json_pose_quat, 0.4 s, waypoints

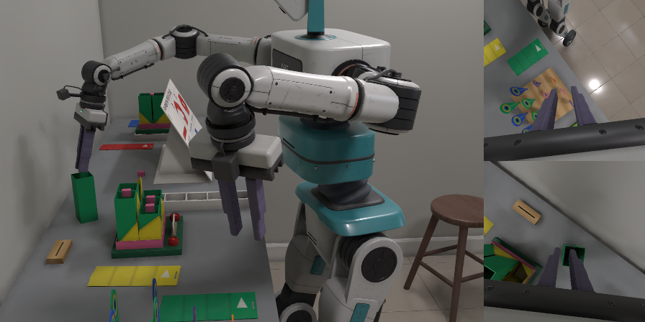R 650 -245 170, 25 6 -97, 24 -97 0, 20. L 408 531 306, -17 -19 -97, -74 67 0, 30. Base. Camera 646 1335 719, -26 -90 -34, -96 28 -2
{"right": {"position": [0.650, -0.245, 0.170], "rotation": [0.016, -0.984, -0.119, -0.131], "gripper": 0.020}, "left": {"position": [0.408, 0.531, 0.306], "rotation": [0.119, 0.404, -0.905, 0.054], "gripper": 0.030}, "base": [0.000, 0.000, 0.000]}

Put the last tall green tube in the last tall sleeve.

{"right": {"position": [0.650, -0.244, 0.133], "rotation": [0.018, -0.983, -0.128, -0.130]}}
